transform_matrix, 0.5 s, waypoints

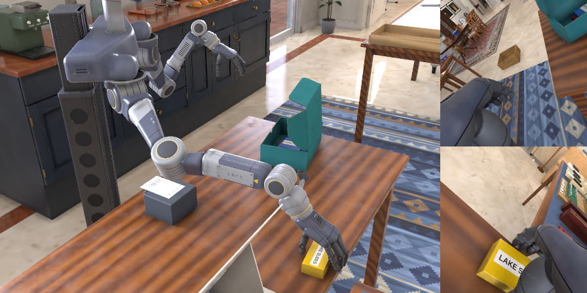R 595 -635 778, 0 0 -100, 87 -48 0, 84, tips 15 -2 124, 21 96 125, 4 96 125, -12 97 122, -28 97 106. L 420 381 921, 10 -3 -99, -96 26 -10, 93, tips 15 7 124, 22 -101 125, 4 -101 125, -12 -100 122, -28 -100 105. Base. Camera 319 -1532 1596, 2 88 -48, 100 -4 -3
right matrix: 0.484 0.875 0.000 0.595 0.875 -0.484 0.003 -0.635 0.003 -0.001 -1.000 0.778; gripper: 0.084; thumb: 0.015 -0.002 0.124; index: 0.021 0.096 0.125; middle: 0.004 0.096 0.125; ring: -0.012 0.097 0.122; little: -0.028 0.097 0.106
left matrix: -0.261 -0.960 0.101 0.420 -0.965 0.260 -0.025 0.381 -0.002 -0.104 -0.995 0.921; gripper: 0.093; thumb: 0.015 0.007 0.124; index: 0.022 -0.101 0.125; middle: 0.004 -0.101 0.125; ring: -0.012 -0.100 0.122; little: -0.028 -0.100 0.105
base: 0.000 0.000 0.000

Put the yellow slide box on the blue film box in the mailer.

right matrix: 0.485 0.875 0.001 0.594 0.875 -0.485 0.003 -0.635 0.002 -0.001 -1.000 0.779; gripper: 0.081; thumb: 0.015 0.000 0.124; index: 0.021 0.095 0.125; middle: 0.004 0.094 0.125; ring: -0.012 0.095 0.122; little: -0.028 0.096 0.107
left index: 0.021 -0.101 0.125; ring: -0.012 -0.101 0.122
